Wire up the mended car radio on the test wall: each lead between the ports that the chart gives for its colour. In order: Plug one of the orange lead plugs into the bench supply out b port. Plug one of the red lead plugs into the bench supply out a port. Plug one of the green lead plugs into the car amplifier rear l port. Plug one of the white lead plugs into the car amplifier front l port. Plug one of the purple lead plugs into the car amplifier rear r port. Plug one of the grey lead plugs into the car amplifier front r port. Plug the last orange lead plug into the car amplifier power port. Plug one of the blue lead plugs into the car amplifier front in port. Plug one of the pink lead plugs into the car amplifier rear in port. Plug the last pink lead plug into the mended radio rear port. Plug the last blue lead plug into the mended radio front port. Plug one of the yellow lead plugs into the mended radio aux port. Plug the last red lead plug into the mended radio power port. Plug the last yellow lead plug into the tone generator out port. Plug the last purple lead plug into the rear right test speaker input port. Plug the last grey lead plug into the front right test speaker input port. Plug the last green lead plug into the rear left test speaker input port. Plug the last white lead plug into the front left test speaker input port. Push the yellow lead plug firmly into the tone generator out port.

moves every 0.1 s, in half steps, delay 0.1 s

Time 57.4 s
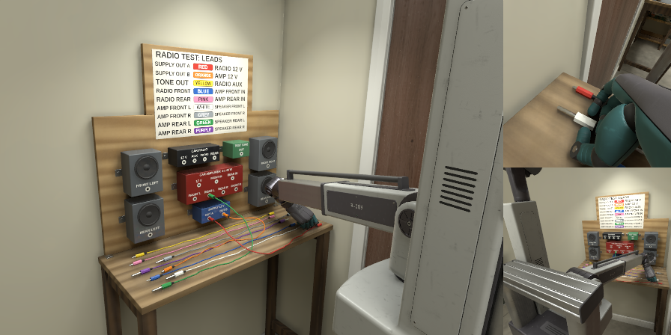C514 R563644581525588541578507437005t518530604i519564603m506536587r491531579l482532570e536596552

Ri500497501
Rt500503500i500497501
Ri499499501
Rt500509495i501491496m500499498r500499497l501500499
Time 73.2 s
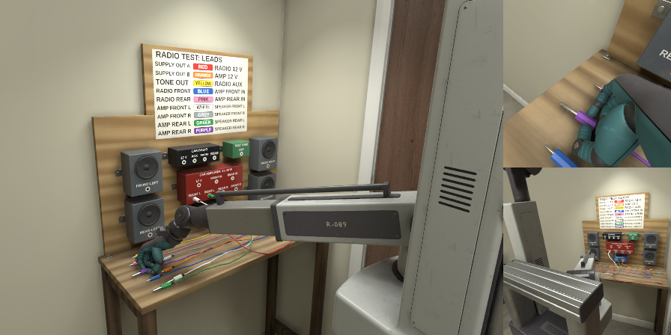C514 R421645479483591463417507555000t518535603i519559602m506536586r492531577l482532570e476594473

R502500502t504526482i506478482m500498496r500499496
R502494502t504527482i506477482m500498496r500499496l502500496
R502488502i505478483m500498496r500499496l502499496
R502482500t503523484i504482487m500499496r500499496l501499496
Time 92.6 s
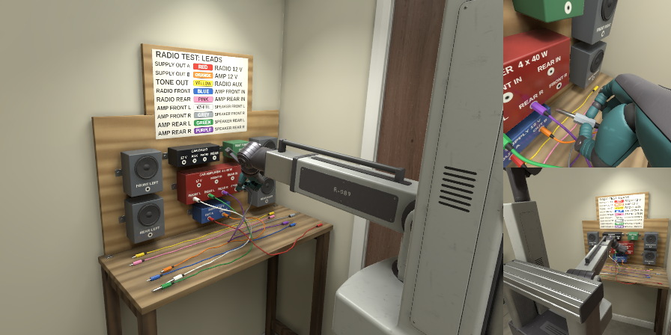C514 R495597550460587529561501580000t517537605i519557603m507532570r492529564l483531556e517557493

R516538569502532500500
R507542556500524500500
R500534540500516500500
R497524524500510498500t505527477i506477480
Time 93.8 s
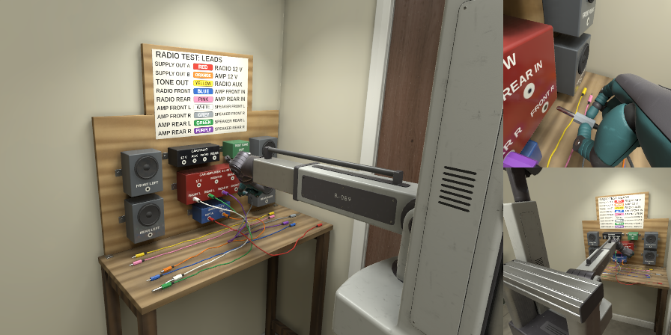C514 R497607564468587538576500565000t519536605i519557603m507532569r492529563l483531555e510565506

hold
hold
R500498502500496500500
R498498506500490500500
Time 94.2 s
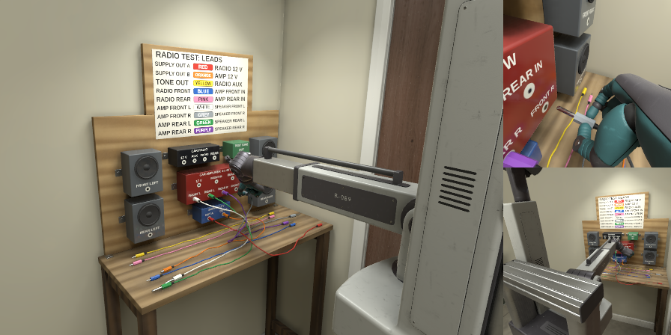C514 R497606564468587537576500566000t519536605i519557603m507532569r492529563l483531555e510565506

R496496508500486500500
R493496510500484500500
R493496510500486500500
R493498510500492500500
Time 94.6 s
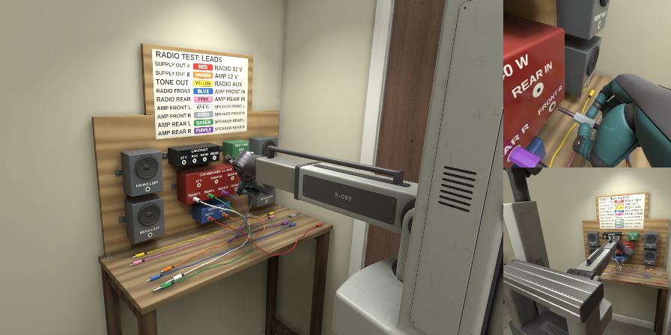C514 R495606566464587534568500573000t519536605i519557603m507532569r492529563l483531555e512564507

R493500510500496500500
R498500508
R500500504
Rt501515490i503487492m500500501l500500502
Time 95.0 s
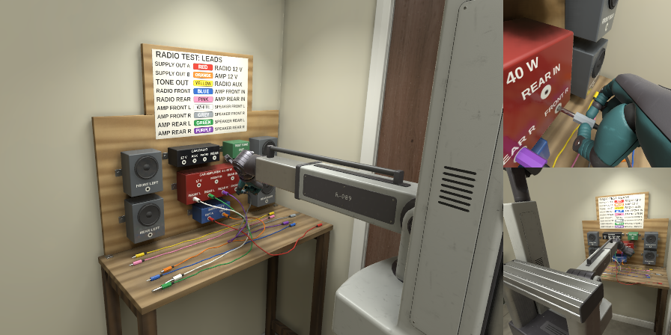C514 R494606567464587533567500574000t519536605i519557603m507532569r492529563l483531555e512564508

hold
hold
R500500504
R498500506
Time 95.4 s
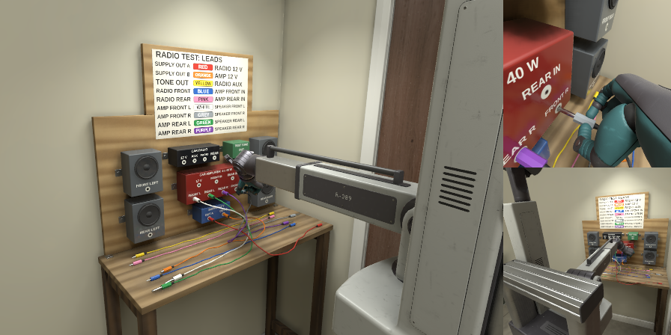C514 R494606567464587533567500574000t518536605i519557603m507532570r492529564l483531556e512564508

R493500510
R491502512
R489502513
R487502515
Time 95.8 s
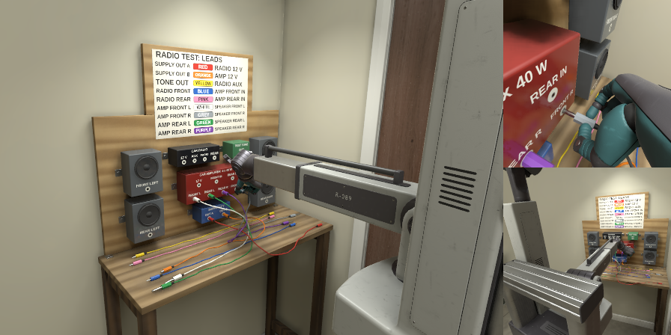C514 R492606569464587533567500574000t518536605i519557603m507532570r492529564l483531556e510564510

R485502517t502518488i504484489
R485502517t502521485i504482486
R483504519t504523483i505480484
R481504521t505525480i505478481
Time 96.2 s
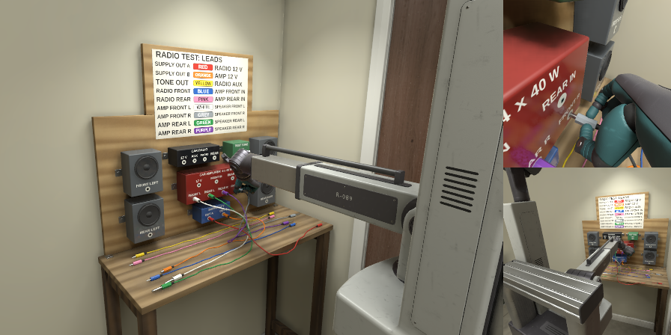C514 R490606571464587533567500574000t515536604i519557603m507532570r492529564l483531556e508565513

R481504521t506528477i506477479
R485504517t506529476i506476478
R489502513
hold
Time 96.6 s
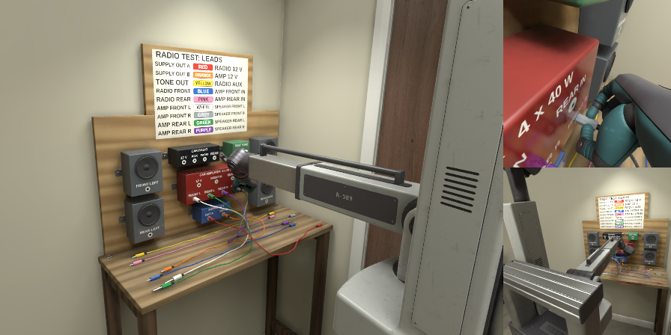C514 R489606573464587534568500574000t515537604i519557603m507532570r492529564l483531556e506565514

hold
R493502510
R496500506500498500500
R500500502
R502500500t505523483i505480484
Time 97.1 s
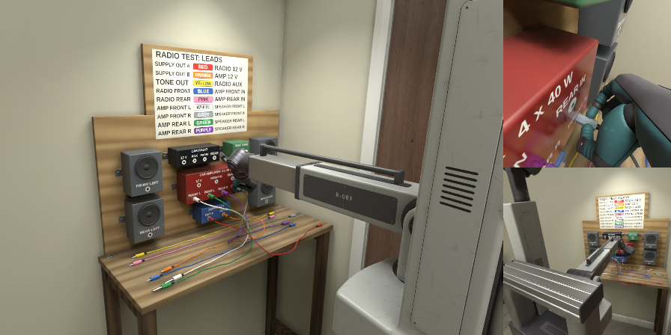C514 R489605573463587534568500574000t515537605i519557603m507532570r492529564l483531556e506564514

Rt502509495i502492495r500500499
Rt499500500i500501500r500500499l499500500
R500500502500500500500t499499499r499500500l500500499
Rt499499499i499501500r499500500l501500500
Rt500499499r500500501l501500500
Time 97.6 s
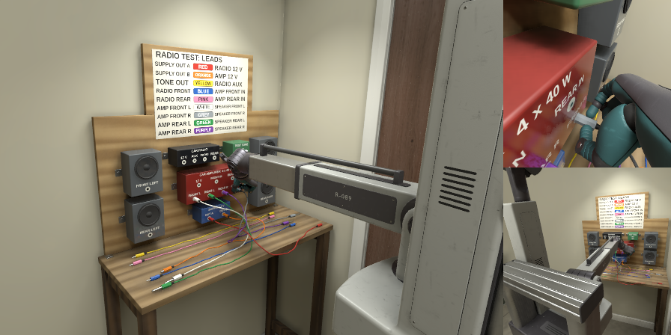C514 R489605573464587534568500574000t515535605i519560603m507532570r492529564l483531556e506564513

Rt500497500i499502500r501500500
Rt500494500i499506501m500500504r500500503l500500502
Rt502495499i499506501m500501507r499501506l500500508
Rt502498499m500500509l500499509
Rt502501499i500501501m499503510l500500506
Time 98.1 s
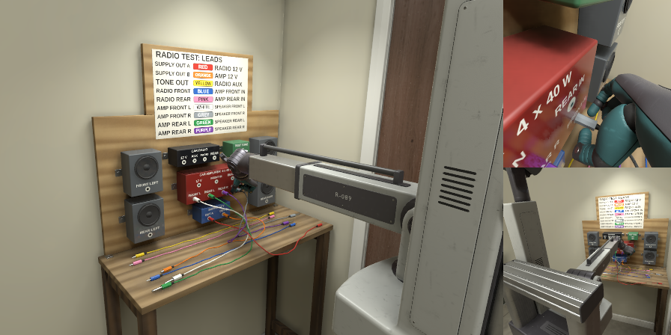C514 R489605573464587534568500574004t516529605i518565604m507532574r492529567l483531559e507564513

R502496500i500499501m499502506r500500505
R506490496r500500505l500501502
R511480487500498500500m500501503l500501502
R511474475500494500500m500501503r500502504l500502506
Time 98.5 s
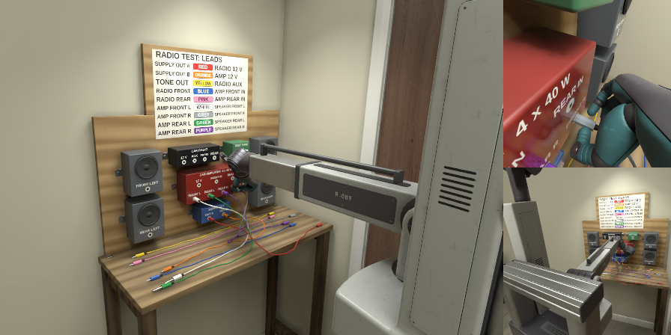C514 R490604572464587534567500574004t518530604i518565605m506534582r492530575l482531565e508562512

R510472455498488500500m500501503
R507472438498482500500m500501503l500501504
R498478424498474500500m500501502
R487488413498468500500
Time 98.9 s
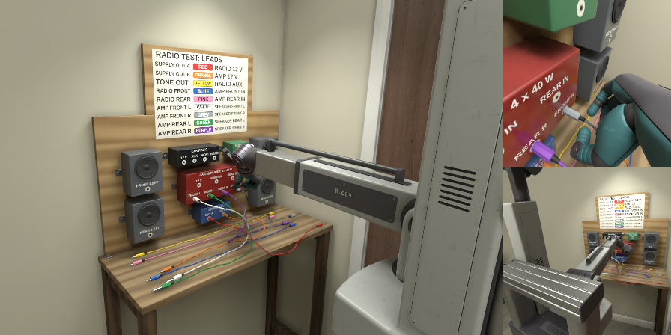C514 R491598562461587530561500579005t518531604i518565605m506535586r492532578l482533570e513558504

R479496411498464500500
R473502416498464500500
R468506422498464500500
R468508428498462500500
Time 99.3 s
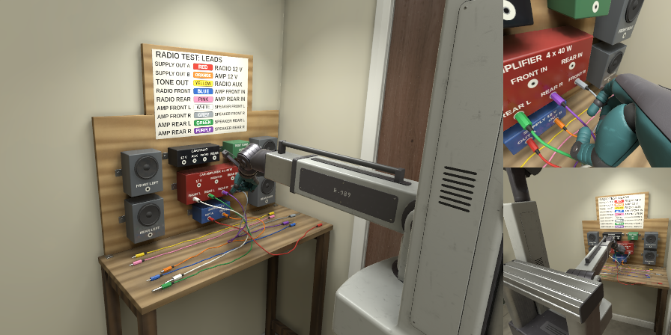C514 R485597540455588517535500594005t518531604i518565605m506536587r492532578l482532570e519557484

R466510432496462500500
R466514434496462500500
R463516438498462500500
R463518440498462500500
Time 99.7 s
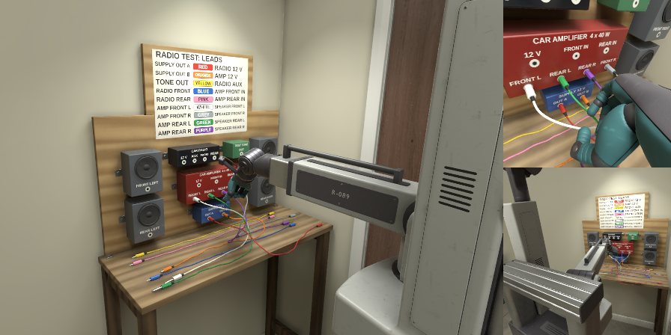C514 R479599525453588504511501599005t518531604i518565605m506536587r492532578l482532570e521558478

R463520442496462500500
R461520444496460500500
R459524444496460500500
R457526446498462500500
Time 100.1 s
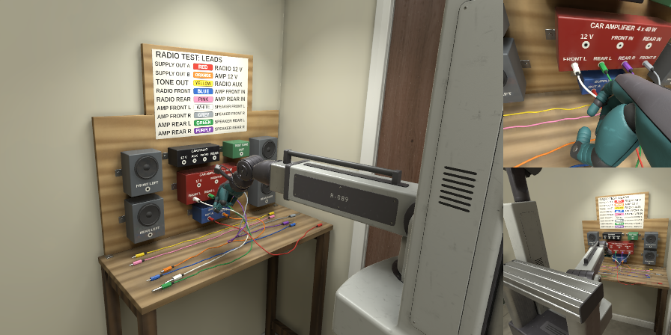C514 R469604509455588487478503597005t518531604i518565605m506536587r492532578l482532570e519562472

R455530445498462500500
R453534445496462500500
R449540449496462500500
R444548453496462500500
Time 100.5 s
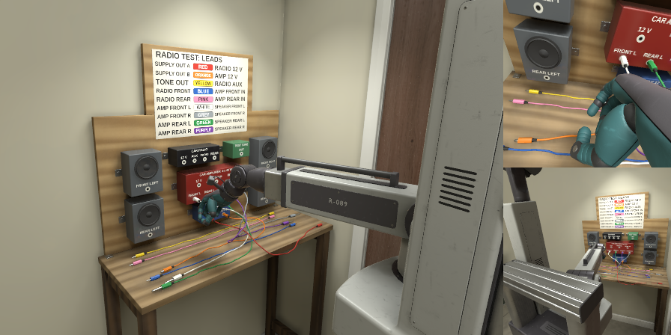C514 R459611496461589474451504587005t518531604i518565605m506536587r492532578l482532570e513568470

R440558463498464500500
R441566473498466500500
R447566485496470500500
R454560495498476500500
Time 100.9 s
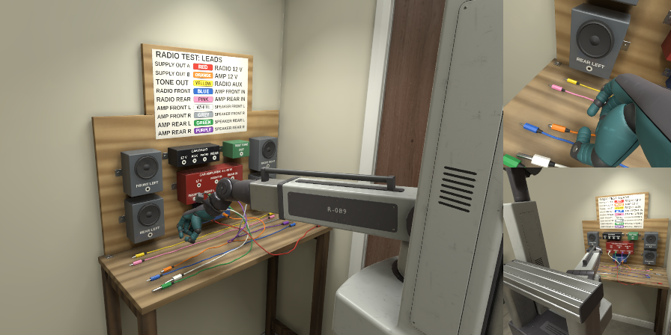C514 R448622488469589465432505573005t518531604i518565605m506536587r492532578l482532570e505576472

R470546504498484500500
R482532507498490500500
R492516506
hold
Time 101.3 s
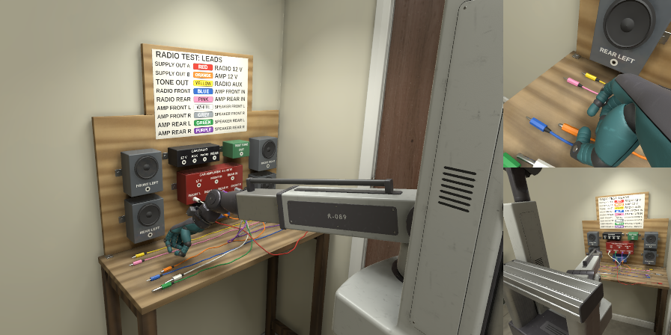C514 R441633487475588460422506563005t518531604i518565605m506536587r492532578l482532570e497585477

hold
R498510498t500501500i500499499
R492522492t500503499i500497498m500500499r500499499
R489534485500502500500t500501500i500499500m500501500
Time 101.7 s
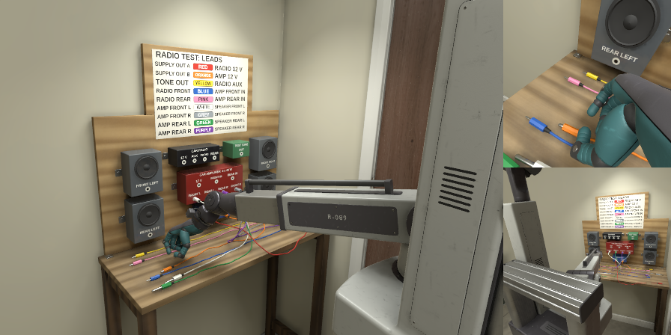C514 R440635486475588460422506563004t518531604i518564605m506536587r492532578l482532570e496587477

R489540485t500503499i500497499m500500499
R493538490t500500501i500500501m500500501
R498532498
R500520502
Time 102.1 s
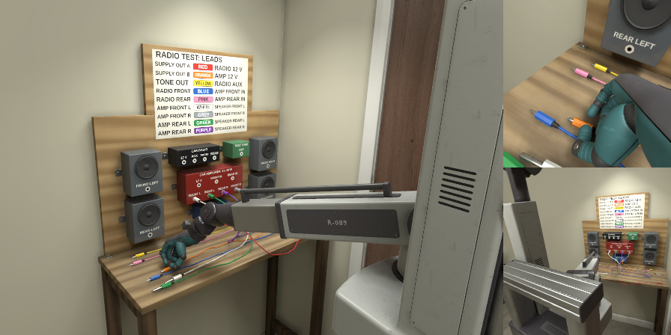C514 R438643483475588460423506563001t518533604i518563605m506536586r492531578l482532570e494594474

R502510502t500499500i500501500
R502508500500500498500
Rt500502500i500499501
Rt500505500i500497500
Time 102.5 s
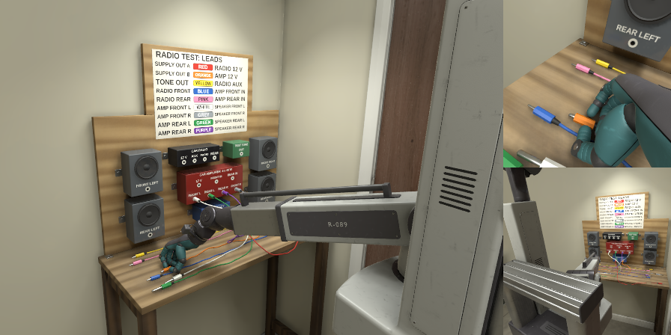C514 R438644484475588460423506563002t518532604i519562603m506536587r492531578l482532570e494595474

hold
Ri500496500
Rt499503500i500499501
Rt501510495i502491496m500500498r500500498l501500499
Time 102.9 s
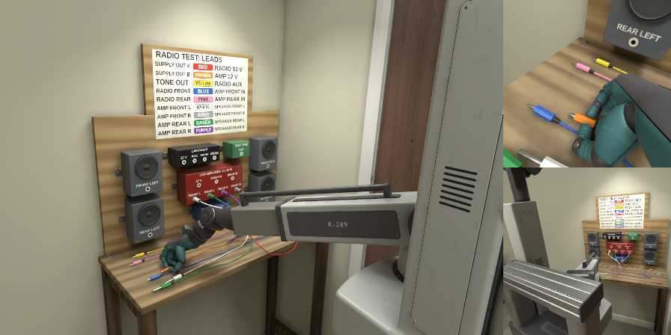C514 R438645483475588460423507563000t518535604i519559603m506536587r492531578l482532570e494595474

Rt502521486i504482487m500498496r500499496l501499496
Rt504529477i506476477m500498496
Ri505476478m500498496r500499496l501499496
R500500502i506477480m500498496r500499496l501500496
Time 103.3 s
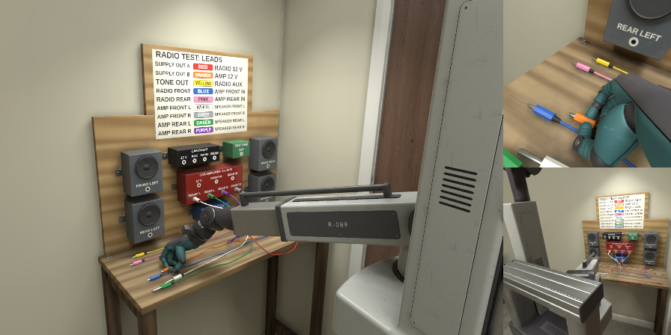C514 R438645483475588460423507563000t519537604i520556602m506534583r492530575l483531566e494595474

R500494502m500498496r500499496l501500496
R500488504t504528475i506476478m500499496r500499496l501500496
R500480502t504527476i506477479m500499496r500499496l501500496
R504470500t503524481i505479483m500499496r500499496l501500496
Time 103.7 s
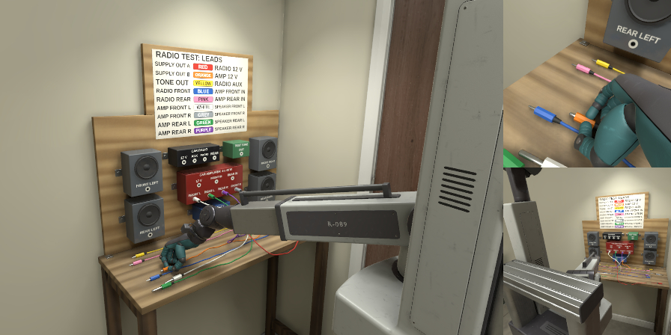C514 R438643483475588460423507563000t518538605i519557603m507532579r492529571l483531562e494593474

R506462498t502520485i504482487m500499496r500499496l500500496
R504466498t501516489i503486491m500499496r500500496l500500496
R504474498t502515489i503487491m500499496r500500496
R502484500m500500497r500500497l500500499
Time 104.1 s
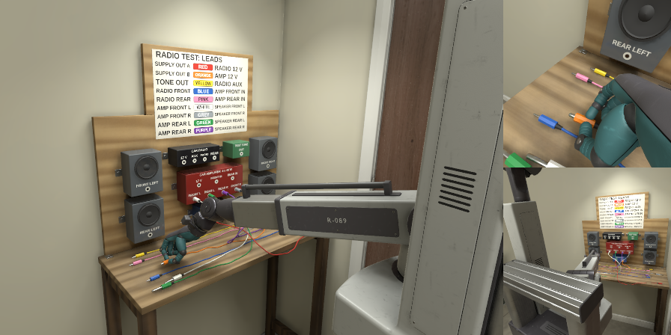C514 R438636483475588460423507563000t518538605i519557603m507531573r492528566l483531556e495586473

hold
hold
Rm500501498r500501498l500500502
R502498502
R504490506500504500500
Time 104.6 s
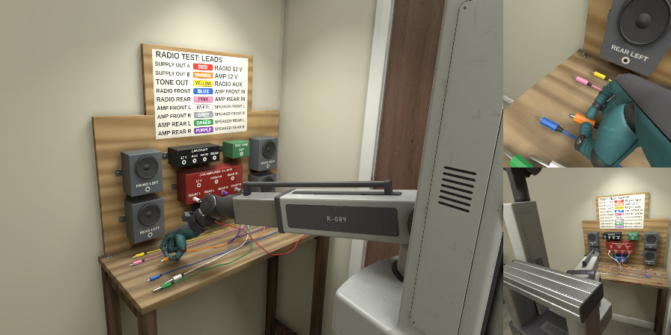C514 R438634483475588460423507563000t518538605i519557603m507532570r492528564l483531556e495586473

R507482512500510500500
R511470519502518500500
R517462525502524500500
R520456533502530498500
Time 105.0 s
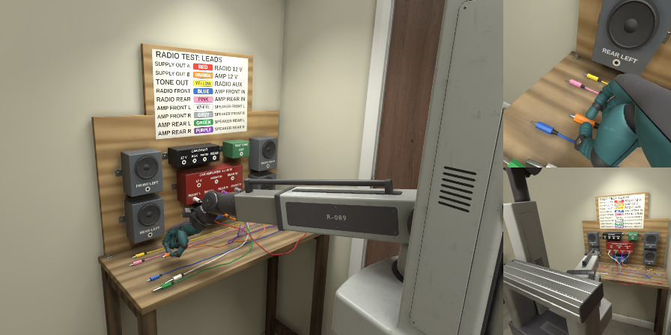C514 R440629485471589464430506571000t518538605i519557603m507532569r492529563l483531556e498581472

R522458537504534498500
R522460537506536498500t502518487i503484489r499500499
R520466535504536498500t503521484i504482486m500500501
R518468535504538498500t503523482i505480484
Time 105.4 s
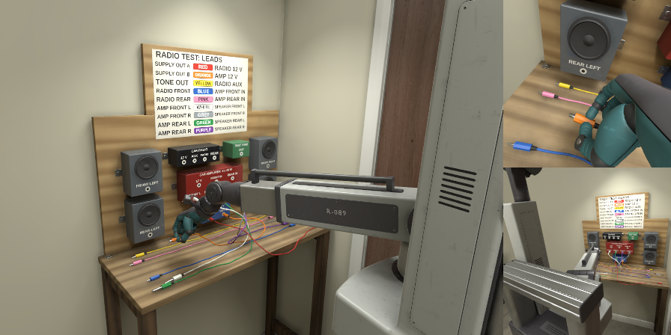C514 R445620493464590475450505587000t518538605i520557603m507532569r492529563l483531556e500573469

R518472535504538498500t504526479i505478481
R518472533504536498500t505528476i506477478
R518474533504536498500t505529474i507476477
R518476533504538498500
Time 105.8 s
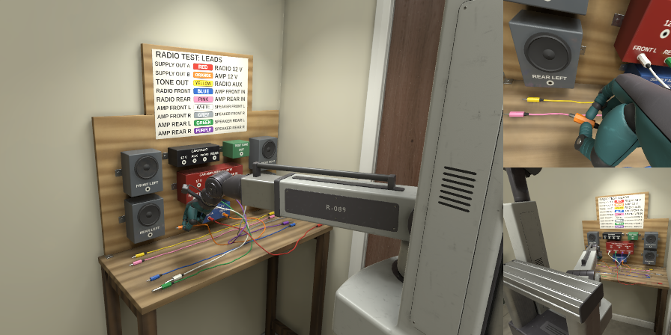C514 R449614501460591488477503597000t518538605i519556603m507532570r492529563l483531556e500568467

R516474533504538498500
R516474535504536498500
R516478535504536498500
R516478535504536496500
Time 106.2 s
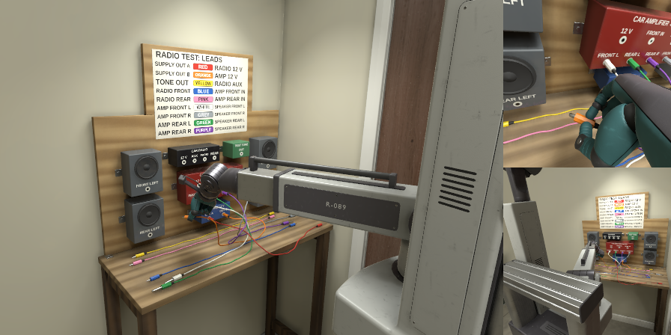C514 R452609508459591500502501600000t518538605i519557603m507532570r492529563l483531556e497565466

R516476535504536496500
R516476537504538498500
R516476539504538498500
R516476541504536498500
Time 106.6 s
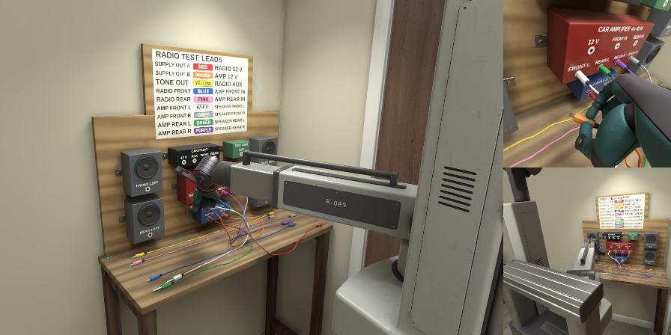C514 R456603517463591516533497594000t518538605i519557603m507532570r492529563l483531556e490560469

R516476543504536498500
R515476549504536496500
R513478553504536496500
R507480552504534498500
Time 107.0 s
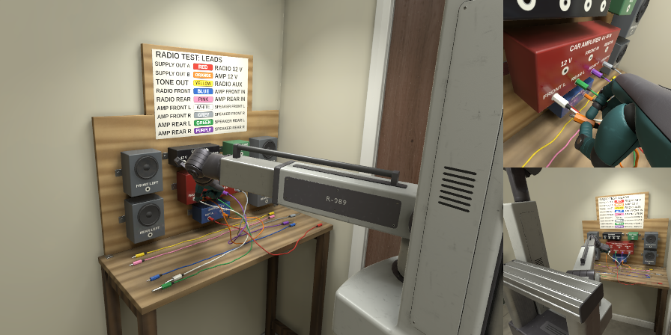C514 R460597527470591528558494581000t518538605i519557603m507532570r492529563l483531556e482556476

R503484548504528498500t504527476i506477478m500500499r500500499
R502490540502520498500t504524480i505479482r500500498l501500499
R498496528502512500500t503520484i504482486m500499498l501500498
R499498514t502516488i503486490
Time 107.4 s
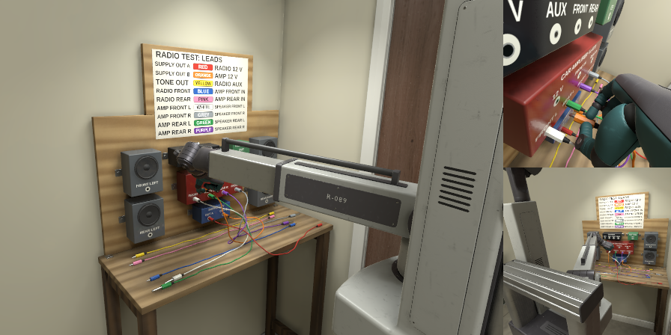C514 R461595536477591535571492570000t518538605i519557603m507532569r492529563l483531556e476555483

Rt502515489i503487491l501500500
Rm500501501l501500501
R500500502
hold
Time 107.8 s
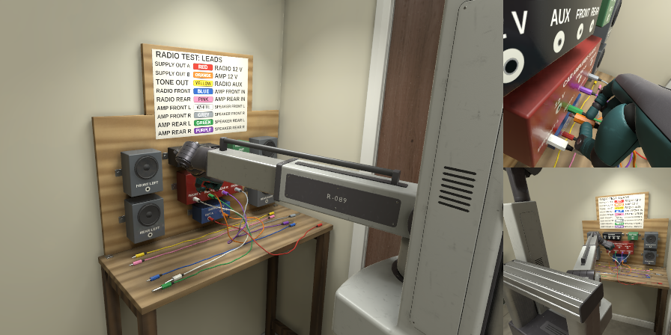C514 R460594538477591536573491568000t518538605i519557603m507532569r492528562l483531555e475555484

hold
R500500504500502500500r500501500l500500502
R496498508
R491496510500502500500
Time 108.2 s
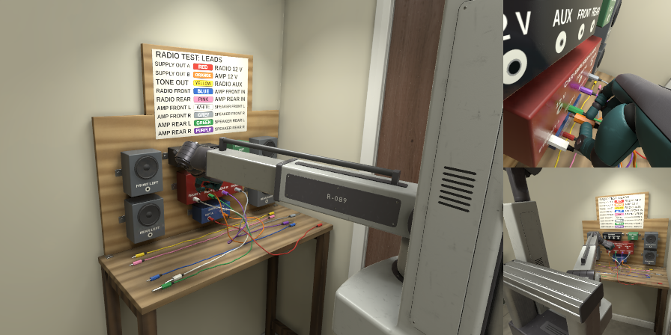C514 R460594538478591536573491567000t518538605i519556603m507532569r492529563l483531556e474555485

R491496512502504502500
R491496512
R493498510
R498500508
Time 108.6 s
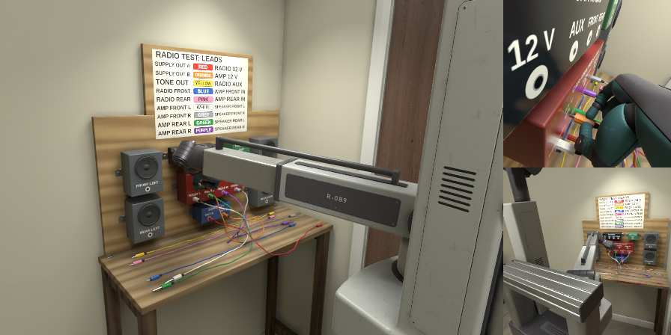C514 R458593540478590537575491566000t518538605i519556603m507532569r492529563l483531556e472554486

R500500506
Rt503518487i503485489m500500501l501500501
Rt504521485i504482487
Rt505523482i505480484
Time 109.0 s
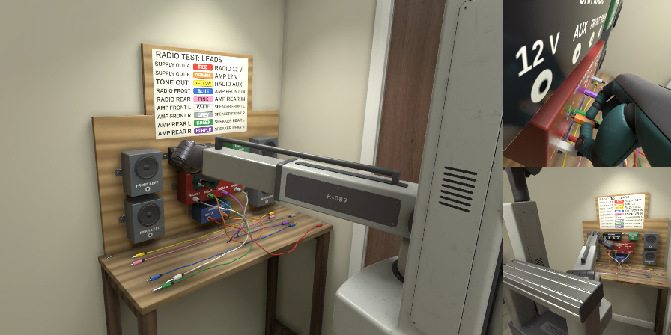C514 R458593541477590537575491566000t517538605i520556603m507532570r492529563l483531556e472554487

Rt505526479i505478481
Rt505528475i506477478
R500500504t505529474i506476477
R500500506
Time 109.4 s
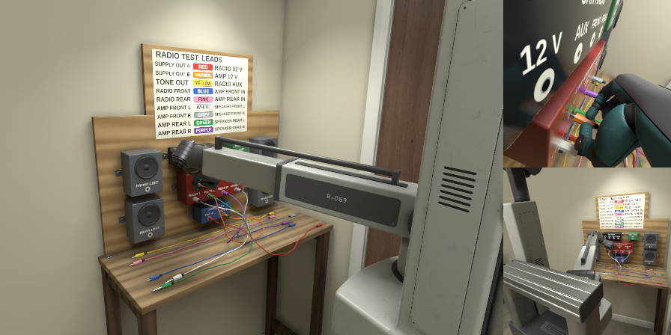C514 R457593541477590537574491566000t518538605i519556603m507532570r492529563l483531556e471554487

R500500508
R495502510
R493502514
R489502517
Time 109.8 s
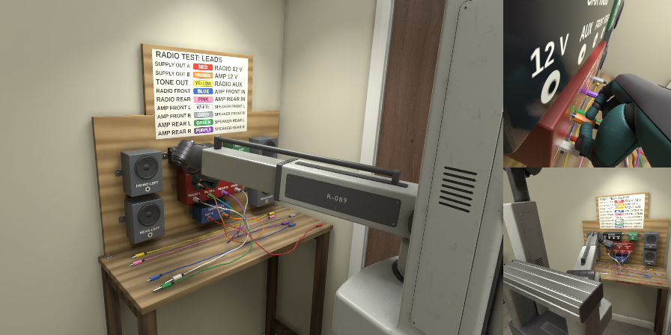C514 R457593541477590537574491566000t517538605i519556603m507532570r492529563l483531556e471554488

R487504519
R489504517
R491504518
hold
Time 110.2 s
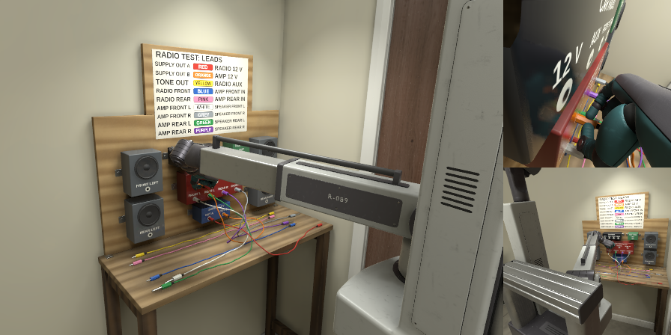C514 R456593543477590538575491566000t515538604i519556603m507532570r492529563l483531556e469554489

R493504516
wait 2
R495504512
R498504508
R500502504
R502502502t506523482i505480483
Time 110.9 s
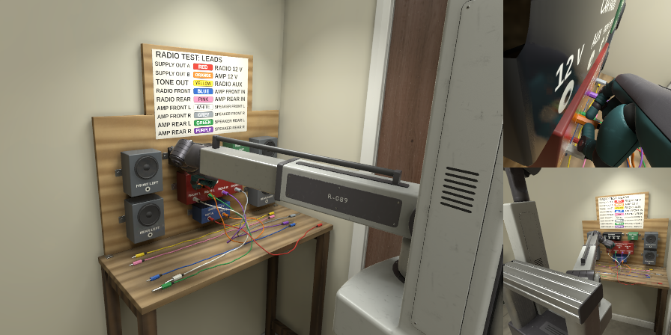C514 R456593543477590538575491566000t515538604i519556603m507532570r492529563l483531556e469554489

Rt502509495i502492495r499500500
Rt499500500i500501500r500499500l499500500
Rt499499500r500500499l500500499
Ri498501500r500500499l501500500
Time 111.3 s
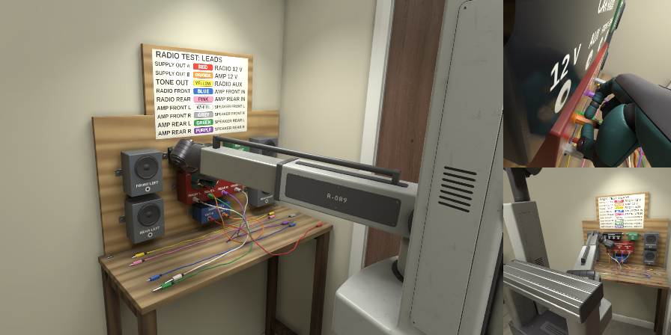C514 R456593542477590538575491566000t515538605i521557603m507532570r492529564l482531556e470554489

Rt500499499i499501500l501500500
Rt500497499i499503501
Rt500492501i498508502m500501505r500500503l500500502
Rt502491501i498508502m500502510r499501507l500500508
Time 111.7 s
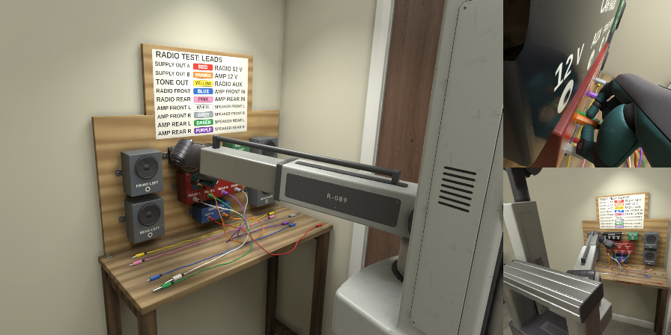C514 R456593543478590537575491566000t514535604i519560604m507532570r492529563l483531556e470554489

Rt503496500i499505501m500501507r499500505l500499509
R502498500t503501499i500501500m500500507r499502509l500500506
R502494498i500499500m500501506r500501507
R504490496r500502506l501501502
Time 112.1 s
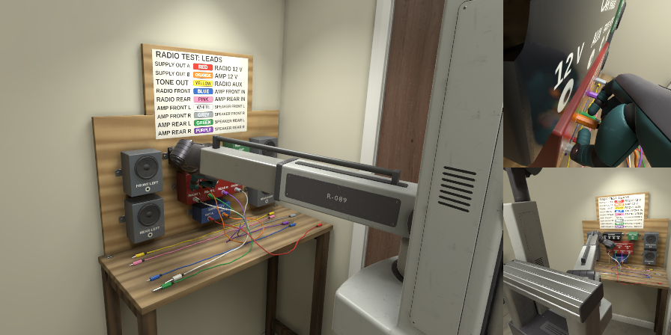C514 R456593542478590537575491566005t517530604i518566605m507533581r492530574l482531564e470554489

R512482493500502500500l500502506
R523476489500504502500m499501503r500501502
R541474488500510502500m499501503
R559476491498514502500
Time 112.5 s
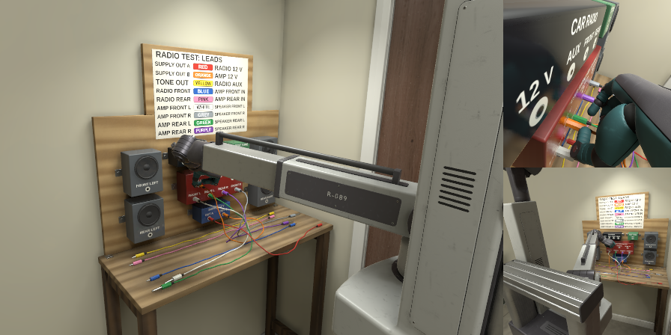C514 R461588540478590538577492563005t518531604i518565605m506535585r492532578l482532570e474550486

R576486500498520504500m500502501l500500501
R590498509500526506500
R593508519500530506500
R591516525498532506500
